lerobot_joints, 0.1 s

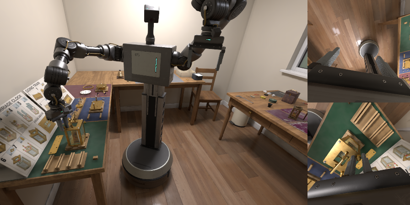R joints 102 21 -127 70 -62 22 -125, 633 -275 152, 0 2 -100, 100 -8 -1, 19. L joints -16 146 35 103 -80 53 134, 425 375 514, 0 0 -100, 0 -100 0, 110. Torso joints 777. Base. Camera 1091 357 647, -85 -25 -46, -31 95 5
{"right_j1.pos": 102.2, "right_j2.pos": 21.3, "right_j3.pos": -127.0, "right_j4.pos": 69.8, "right_j5.pos": -62.0, "right_j6.pos": 22.3, "right_j7.pos": -125.0, "right_grip.pos": 17, "left_j1.pos": -15.7, "left_j2.pos": 146.4, "left_j3.pos": 34.9, "left_j4.pos": 103.2, "left_j5.pos": -80.1, "left_j6.pos": 53.1, "left_j7.pos": 134.5, "left_grip.pos": 100, "t1.pos": 776.5, "forward.pos": 0.0, "left.pos": 0.0, "turn_left.pos": 0.0}

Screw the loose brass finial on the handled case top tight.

{"right_j1.pos": 104.0, "right_j2.pos": 19.9, "right_j3.pos": -131.9, "right_j4.pos": 70.4, "right_j5.pos": -58.2, "right_j6.pos": 25.2, "right_j7.pos": -146.7, "right_grip.pos": 0, "left_j1.pos": -15.7, "left_j2.pos": 146.4, "left_j3.pos": 34.9, "left_j4.pos": 103.2, "left_j5.pos": -80.1, "left_j6.pos": 53.1, "left_j7.pos": 134.5, "left_grip.pos": 100, "t1.pos": 776.4, "forward.pos": 0.0, "left.pos": 0.0, "turn_left.pos": 0.0}
